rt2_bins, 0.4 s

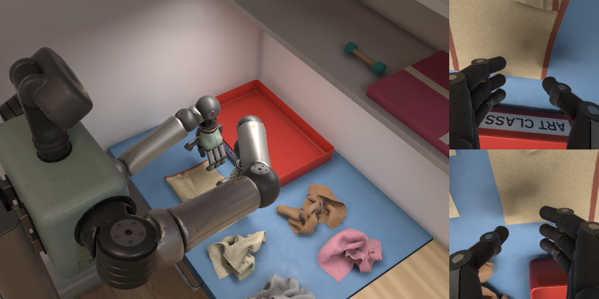R 563 13 49, -1 0 -100, 7 100 0, 37, tips 0 -28 145, 23 27 147, 0 27 147, -23 27 147. L 572 222 49, -1 0 -100, -4 100 0, 45, tips 0 32 145, 23 -30 147, 0 -31 147, -23 -30 147. Base. Camera -92 -763 1349, 41 55 -73, 81 -59 1

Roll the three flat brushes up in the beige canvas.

0 128 130 120 130 128 128 179 128 128 128 128 128 128 128 128 128 128 128 128 130 129 121 128 129 124 179 128 124 127 128 130 127 128 131 127 128 130 127 128 128 128
